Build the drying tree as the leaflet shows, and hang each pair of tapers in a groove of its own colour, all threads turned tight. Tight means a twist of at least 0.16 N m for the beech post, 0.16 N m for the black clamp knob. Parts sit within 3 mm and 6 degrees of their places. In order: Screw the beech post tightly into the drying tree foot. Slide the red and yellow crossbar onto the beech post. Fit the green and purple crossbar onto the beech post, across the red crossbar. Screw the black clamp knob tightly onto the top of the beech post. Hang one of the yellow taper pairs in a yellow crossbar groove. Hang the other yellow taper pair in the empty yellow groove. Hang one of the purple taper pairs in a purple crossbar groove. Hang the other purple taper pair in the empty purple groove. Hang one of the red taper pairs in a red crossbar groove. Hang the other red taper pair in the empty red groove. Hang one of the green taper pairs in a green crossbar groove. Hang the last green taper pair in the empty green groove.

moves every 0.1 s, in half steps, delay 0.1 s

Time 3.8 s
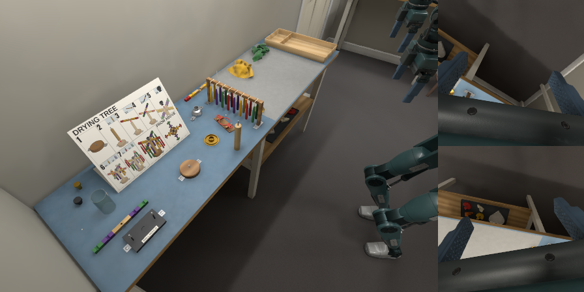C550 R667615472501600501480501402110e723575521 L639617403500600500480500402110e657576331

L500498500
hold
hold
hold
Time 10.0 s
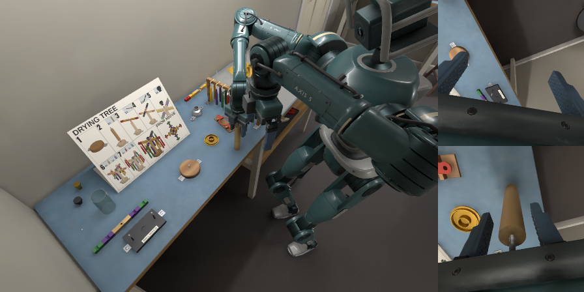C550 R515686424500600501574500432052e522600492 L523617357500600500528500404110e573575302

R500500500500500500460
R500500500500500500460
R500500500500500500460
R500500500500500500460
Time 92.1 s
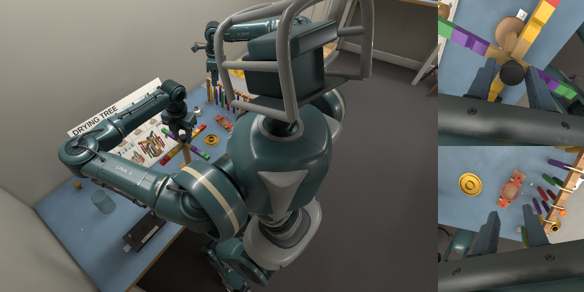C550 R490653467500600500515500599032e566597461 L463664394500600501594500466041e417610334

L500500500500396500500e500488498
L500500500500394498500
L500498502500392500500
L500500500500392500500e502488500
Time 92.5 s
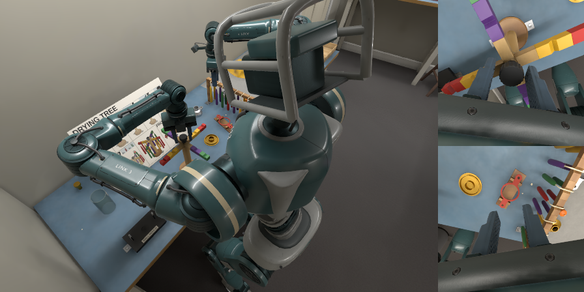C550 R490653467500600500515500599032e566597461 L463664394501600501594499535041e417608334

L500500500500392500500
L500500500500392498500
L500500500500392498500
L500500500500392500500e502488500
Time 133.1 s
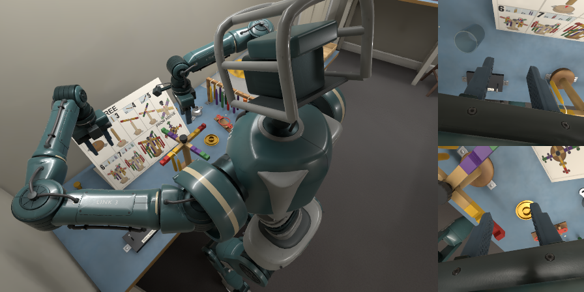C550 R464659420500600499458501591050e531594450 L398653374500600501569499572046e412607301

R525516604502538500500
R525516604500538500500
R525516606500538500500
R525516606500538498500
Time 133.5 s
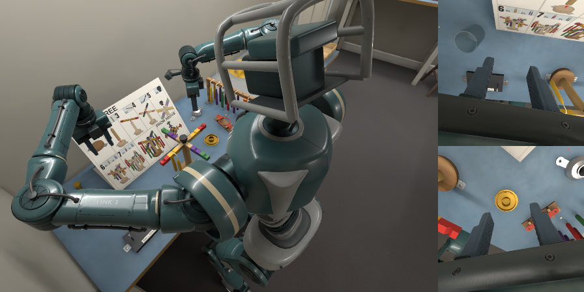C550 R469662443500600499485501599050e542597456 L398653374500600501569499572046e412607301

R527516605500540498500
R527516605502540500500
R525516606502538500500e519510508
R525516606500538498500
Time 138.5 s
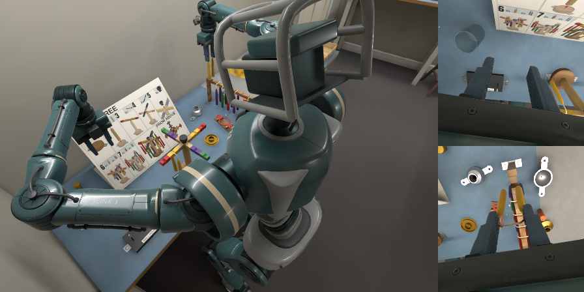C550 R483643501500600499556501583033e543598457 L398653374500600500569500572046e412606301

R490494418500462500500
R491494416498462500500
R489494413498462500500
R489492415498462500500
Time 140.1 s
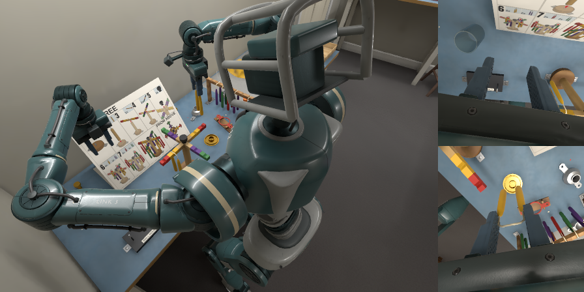C550 R475637428501600500448500585033e547586454 L398653374500600500569500572046e412606301

R491496416498462500500e466488480
R490498418500462500500e465484475
R490498428500468502500
R493500441500474500500
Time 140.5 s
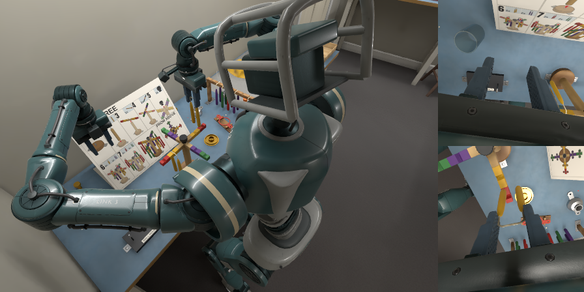C550 R473636410501600500426501567033e539583449 L398653374500600500569500572046e412606301

R497500467500486500500
hold
hold
R500500502498500500500
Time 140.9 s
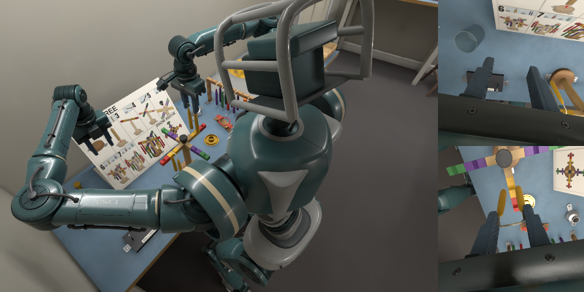C550 R472636404501600501420500560033e535583447 L398653374500600500569500572046e412606301

hold
hold
R498508500
R498514502500500502500
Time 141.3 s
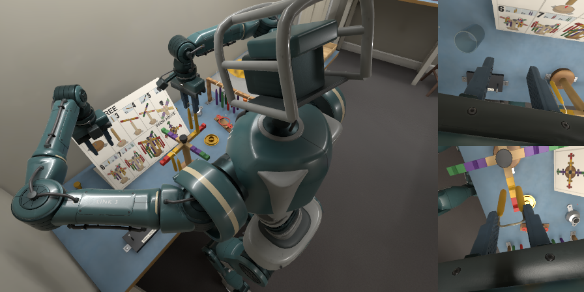C550 R472636404501600500420501560033e535583447 L398653374500600500569500572046e412606301

R498516502
R500514502
R500514500
R500516500
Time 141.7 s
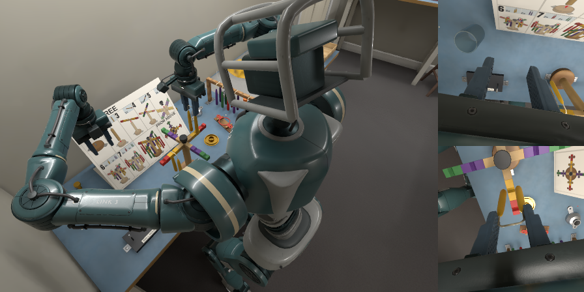C550 R472640405500600500420500560033e534584448 L398653374500600500569500572046e412606301

R500530500
R502548500
R502566500
R500578500
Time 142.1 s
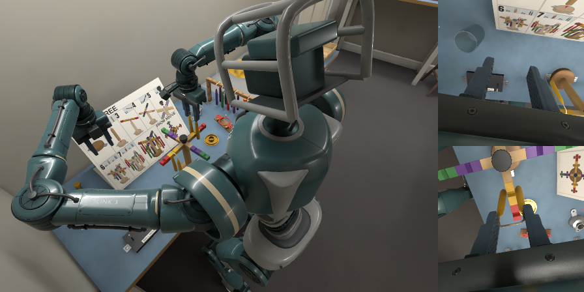C550 R472648405500600500420500560033e534587449 L398653374500600500569500572046e412606301

R500584498
R502580498e487530503
R502566500
R502548500
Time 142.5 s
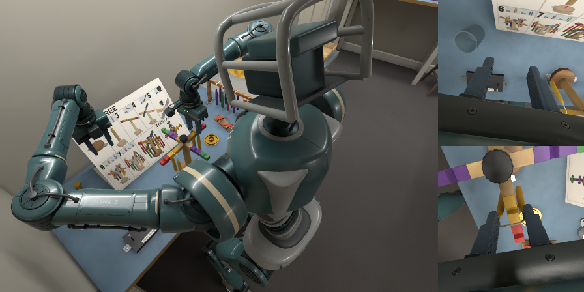C550 R472665405500600500420500560033e531595450 L398653374500600500569500572046e412607301

R500534500
R500526498
R500514500
R500504500500498500500
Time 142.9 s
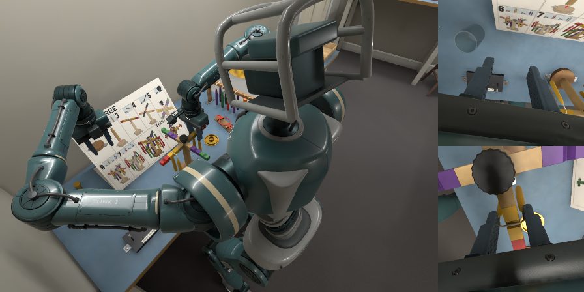C550 R472672405500600500420500561033e530599451 L398653374500600500569500572046e412607301

hold
hold
R500500500500500500517
hold
hold
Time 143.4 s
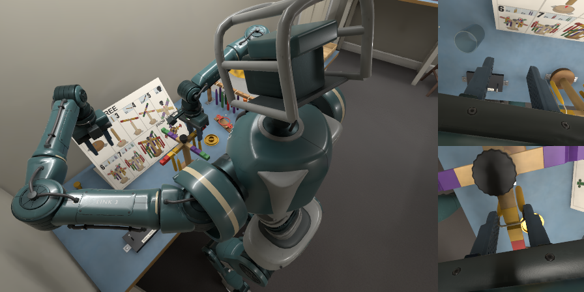C550 R472673405500600500420500560033e530599451 L398653374500600500569500572046e412607301

hold
hold
hold
hold
R500474502
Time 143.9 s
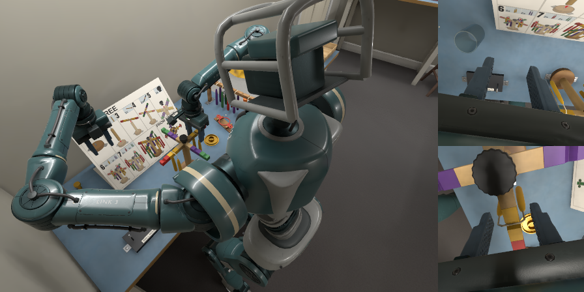C550 R472673405500600500420500560050e530599451 L398653374500600500569500572046e412607301

R500448502
R502430502500502500500
R505428507500506500500
R516456530500518500500
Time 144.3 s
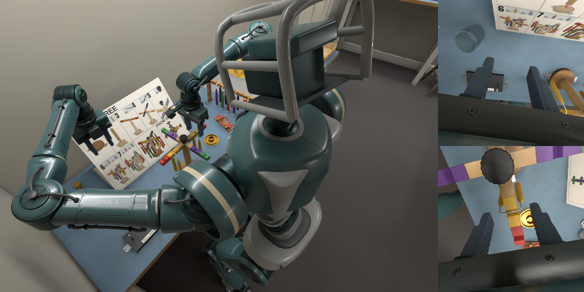C550 R472663405500600500420500560050e532595451 L398653374500600500569500572046e412607301

R529490552500530500500
R537510564500536498500
R536512566500538498500e556500523
R535512563500540500500
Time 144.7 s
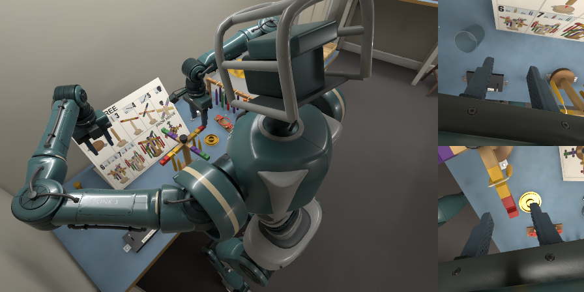C550 R478658414500600500433500575050e541593455 L398653374500600500569500572046e412607301

R535512563500540500500
R536514566500538500500
R536514566500538500500
R535514563500538500500
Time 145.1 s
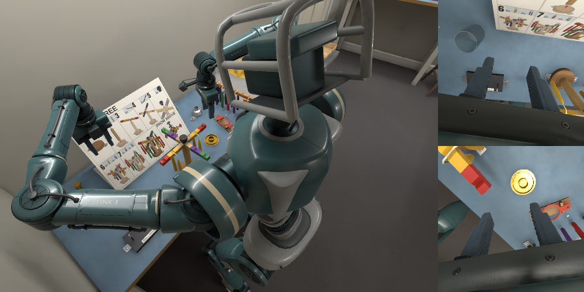C550 R485661429500600500458500591050e554594459 L398653374500600501569499572046e412607301

R535512563500538498500
R536512566500538498500e550508507
R536512566500538500500e548508505
R534514565500538500500e547508502
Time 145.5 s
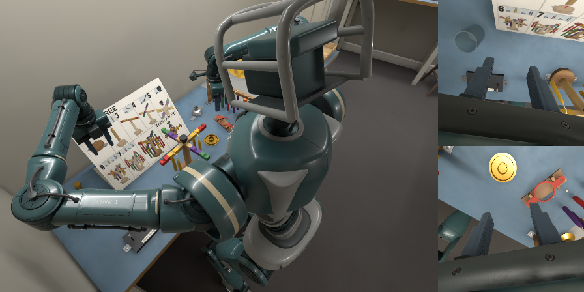C550 R493664443500600499486501599050e566597461 L398653374500600501569499572046e412606301

R535514563500538500500
R534512565500540500500
R536512566500540500500
R536512566500538498500
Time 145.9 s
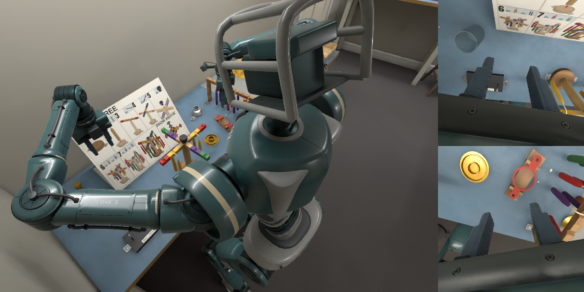C550 R500666457500600499515501599050e576600462 L398653374500600500569499572046e412607301

R536512566500538498500
R534514565500538500500
R535514563500538500500
R532512559502534500500e517504498
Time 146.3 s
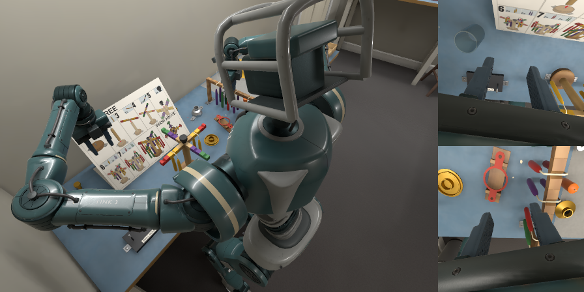C550 R508669471500600499543501590050e583603461 L398653374500600501569499572046e412607301

R528508549502528500500
R516504528500518500500
hold
R500500500
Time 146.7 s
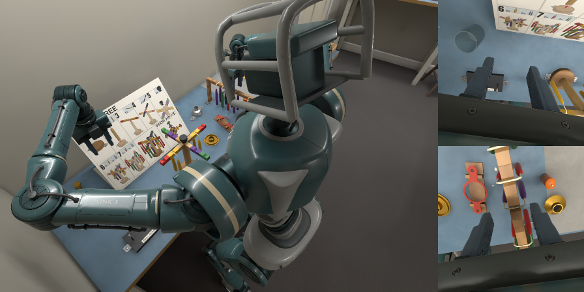C550 R514671481499600499561501579050e586604461 L398653374500600501569500572046e412606301

hold
R500502500
R500518502
R501536504502500498500
R503546505
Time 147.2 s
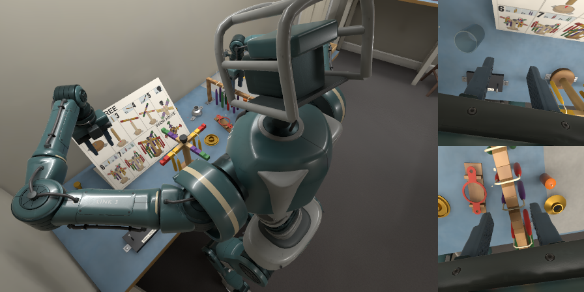C550 R514673481500600499561501579050e586605461 L398653374500600500569500572046e412606301

R502544500
R500526500
hold
hold
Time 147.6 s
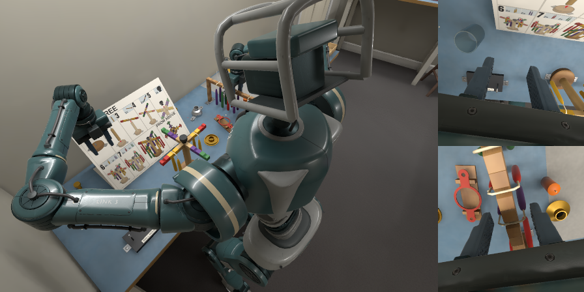C550 R514681482500600500561500579050e585607462 L398653374500600500569500572046e412606301

R500500500500500500497
R500500500
R500500500500500500497
hold
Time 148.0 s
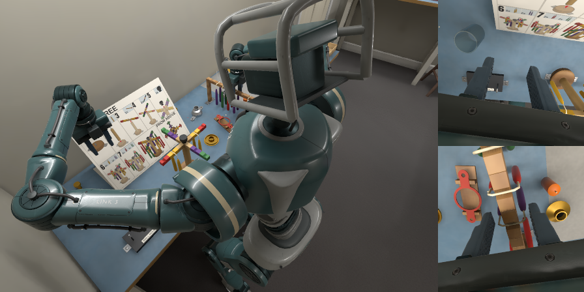C550 R514681482500600500561500579047e585607462 L398653374500600500569500572046e412606301

R500500500500500500497
hold
R500500500500500500497
hold
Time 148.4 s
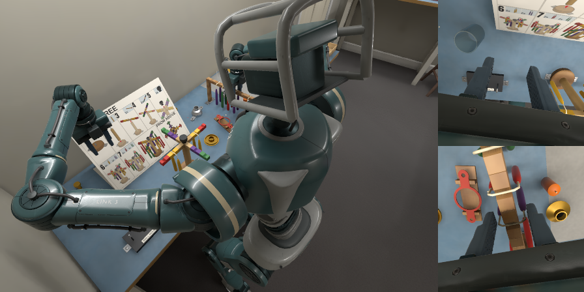C550 R514681482500600500561500579041e585607462 L398653374500600500569500572046e412606301

R500500500500500500497
hold
R500500500498500500497
hold
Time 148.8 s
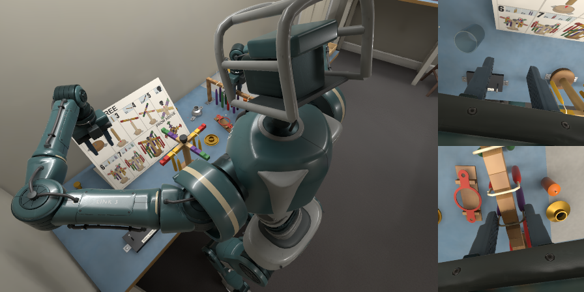C550 R514681482500600500561500579035e585607462 L398653374500600500569500572046e412606301

R500500500500500500497
hold
hold
hold
R500476500
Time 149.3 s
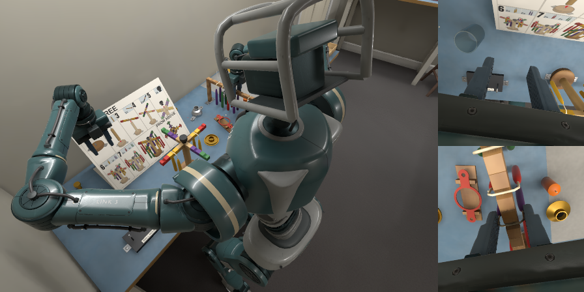C550 R514681482500600499561500579033e585607462 L398653374500600500569500572046e412606301

R500452500
R498434500
R500428500
R500424502e501470494
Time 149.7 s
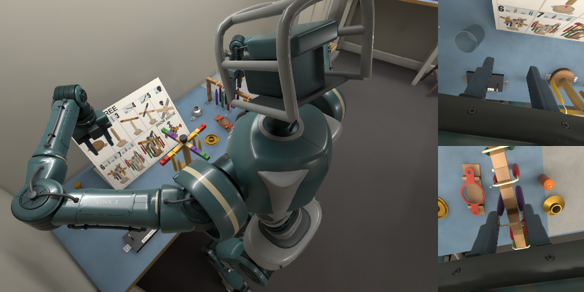C550 R514670482500600500561500579033e586605461 L398653374500600500569500572046e412606301

R500424502
R498424500
R498426500
R493430494
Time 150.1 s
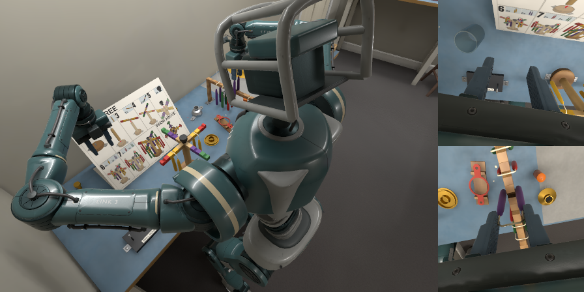C550 R514654482500600500561500579033e587599460 L398653374500600500569500572046e412606301

R486436482
R465456457
R444480430e459472499
R433492417e451470497
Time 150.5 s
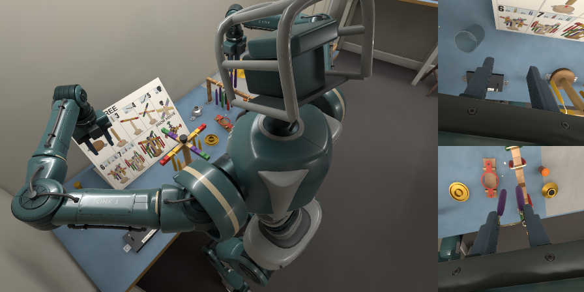C550 R509642475500600499561500579033e583595459 L398653374500600500569500572046e412606301

R433492415
R433492415
R434494413
R432492413
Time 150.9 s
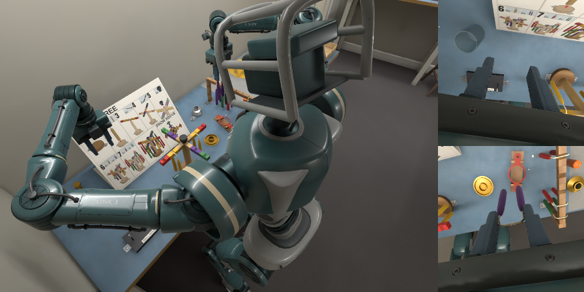C550 R494641457501600500561500579033e571589459 L398653374500600500569500572046e412606301

R433492417e428474481
R433492417
R433492415
R433490415
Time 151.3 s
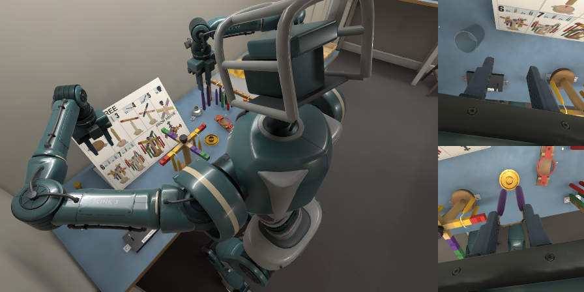C550 R480639438501600500561499579033e555584455 L398653374500600500569500572046e412607301

R433490415
R433492415
R433492415e423484450
R433494417
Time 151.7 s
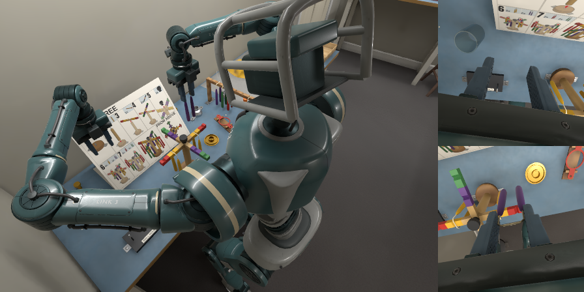C550 R465637420501600500561499579033e538581447 L398653374500600500569500572046e412606301

R436494420
R448498433
R462498452
R479500475
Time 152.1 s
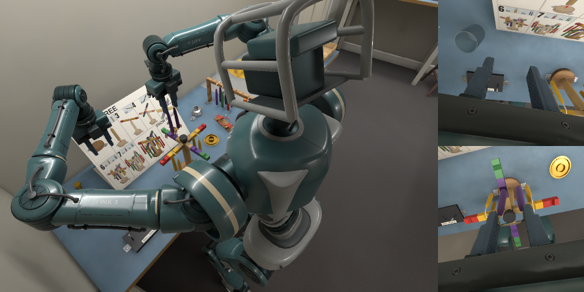C550 R453636404501600500561499579033e522579436 L398653374500600500569500572046e412606301

R494500492
hold
hold
hold
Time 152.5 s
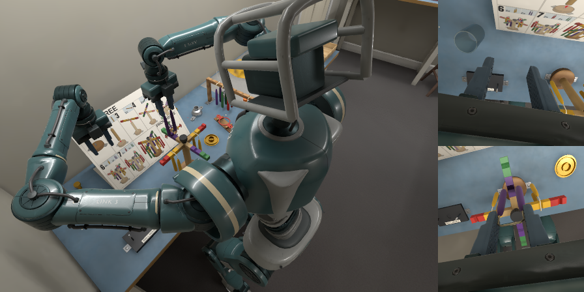C550 R451636402501600499561500579033e520580433 L398653374500600500569500572046e412606301

hold
R500508500502500502500
R498516500503500503500
R500522500
R500528498
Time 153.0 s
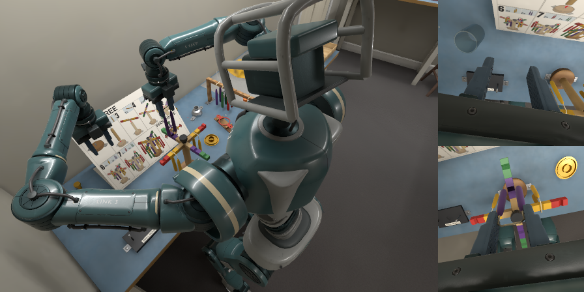C550 R451638402500600501561500579033e520580433 L398653374500600500569500572046e412606301

R500542500
R500556500
R502570498
R502578500
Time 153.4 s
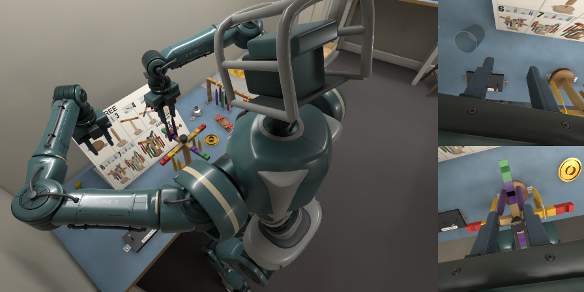C550 R451647401500600501561499579033e518583435 L398653374500600500569500572046e412606301

R500580500
R500576500500498500500
R502564498
R500546498
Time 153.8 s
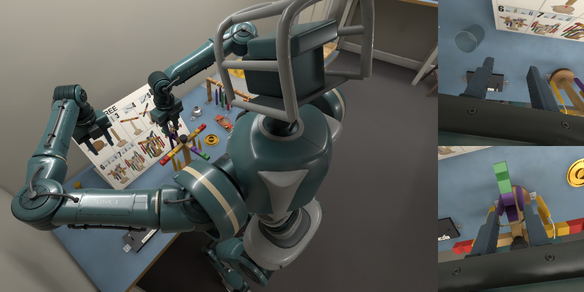C550 R451664402500600501561499579033e516591436 L398653374500600500569500572046e412606301

R500532500
R500524500
R500514500
hold
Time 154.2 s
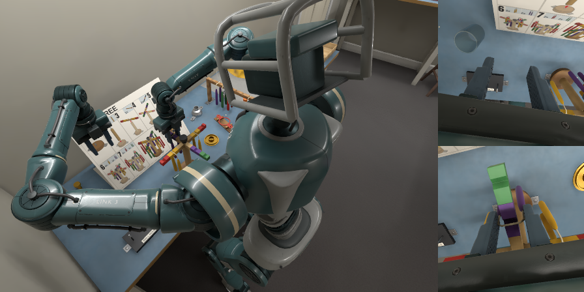C550 R451672401500600501561499579033e514595437 L398653374500600500569500572046e412606301

hold
hold
R502502498500500500517
hold
hold
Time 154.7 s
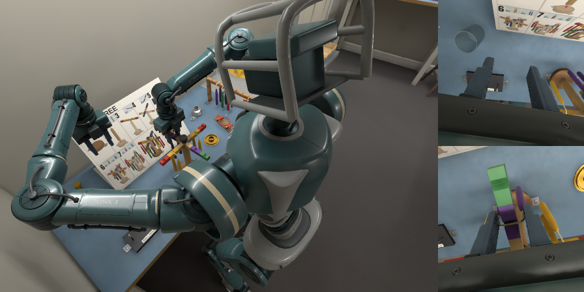C550 R451672401499600501561499579039e514595437 L398653374500600500569500572046e412606301

hold
hold
hold
hold
R500474500
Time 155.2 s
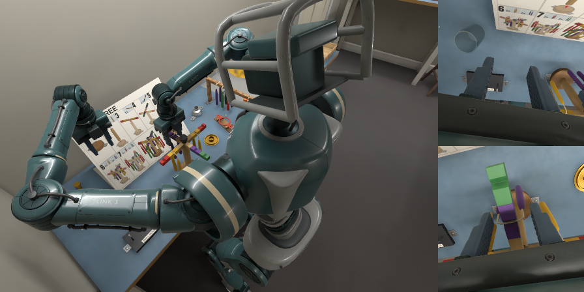C550 R451673401499600501561499579050e514595437 L398653374500600500569500572046e412606301

R502448502
R505428513e520462503
R511426531e530462511
R525456563e544478531
